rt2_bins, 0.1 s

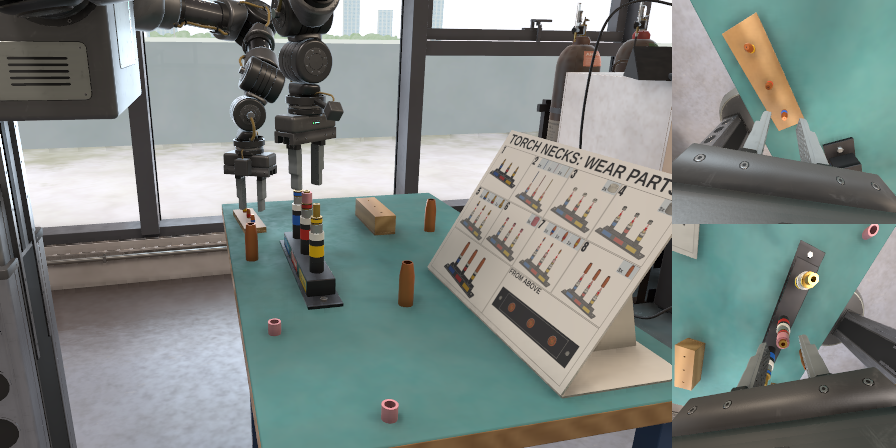R 420 -10 177, 1 0 -100, -81 -58 0, 42. L 343 261 59, 1 0 -100, 85 -53 1, 36. Base. Camera 240 -972 414, 23 92 -31, 97 -24 1

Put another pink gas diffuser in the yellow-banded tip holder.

0 129 114 130 128 128 128 158 128 128 128 128 128 128 171 128 128 128
